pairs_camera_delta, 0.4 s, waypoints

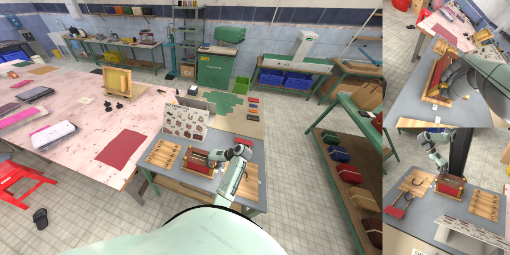R 145 252 846, 0 70 72, -86 -37 36, 18, tips 20 37 149, 32 74 150, 8 75 151, -14 48 79. Base. Head 23 46. Camera 940, 0 -70 -72

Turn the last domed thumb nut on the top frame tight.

position x=-1 y=+1 z=+0 rotation rx=-0.3 ry=+24.8 rz=+25.3 grip=-16 thumb thumb_x=+1 thumb_y=+10 thumb_z=-3 index index_x=-2 index_y=-3 index_z=-2 middle middle_x=+0 middle_y=-6 middle_z=-3 ring ring_x=+0 ring_y=+0 ring_z=-5 | base forward=+0 left=+0 turn_left=+0.0
